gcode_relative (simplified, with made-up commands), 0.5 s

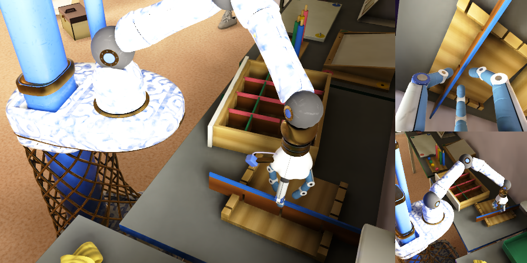R 545 -183 93, 0 0 -100, 24 97 0, 36, tips 0 -26 147, 22 13 147, -23 13 147. Base. Camera 492 -811 791, -19 74 -65, 97 25 0

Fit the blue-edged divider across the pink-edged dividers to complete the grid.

G91 G1 X2.9 Y0.3 Z-15.0 A0.0 B0.0 C-0.3 S22.6
M100 (thumb) 0.0 8.8 0.7
M100 (index) -6.6 -4.5 -0.5
M100 (middle) 6.9 -4.4 0.1
